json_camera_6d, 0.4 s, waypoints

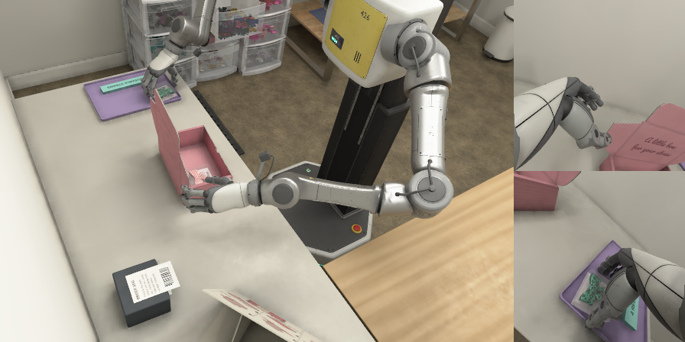R -345 -301 1632, -11 66 75, -74 45 -50, 93, tips 10 -4 134, 25 105 136, 7 106 135, -12 106 131. L -151 36 1131, -67 -20 71, 72 -40 57, 58, tips 13 -14 134, 25 -87 136, 7 -88 135, -11 -88 132. Base. Camera 1095, 11 -65 -75
{"right": {"position": [-0.345, -0.301, 1.632], "rotation": [0.663, 0.609, -0.436, -0.740, 0.446, -0.503], "gripper": 0.093, "thumb": [0.010, -0.004, 0.134], "index": [0.025, 0.105, 0.136], "middle": [0.007, 0.106, 0.135], "ring": [-0.012, 0.106, 0.131]}, "left": {"position": [-0.151, 0.036, 1.131], "rotation": [-0.177, -0.893, -0.413, 0.719, -0.404, 0.565], "gripper": 0.058, "thumb": [0.013, -0.014, 0.134], "index": [0.025, -0.087, 0.136], "middle": [0.007, -0.088, 0.135], "ring": [-0.011, -0.088, 0.132]}, "base": [0.000, 0.000, 0.000]}

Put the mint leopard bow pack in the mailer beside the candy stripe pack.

{"right": {"position": [-0.345, -0.301, 1.632], "rotation": [0.663, 0.609, -0.436, -0.740, 0.446, -0.503], "gripper": 0.073, "thumb": [0.011, 0.007, 0.134], "index": [0.025, 0.094, 0.136], "middle": [0.007, 0.094, 0.135], "ring": [-0.011, 0.094, 0.131]}, "left": {"position": [-0.150, 0.036, 1.131], "rotation": [-0.178, -0.893, -0.413, 0.719, -0.404, 0.565], "gripper": 0.058, "thumb": [0.013, -0.014, 0.134], "index": [0.025, -0.086, 0.136], "middle": [0.007, -0.087, 0.135], "ring": [-0.011, -0.088, 0.132]}, "base": [0.000, 0.000, 0.000]}
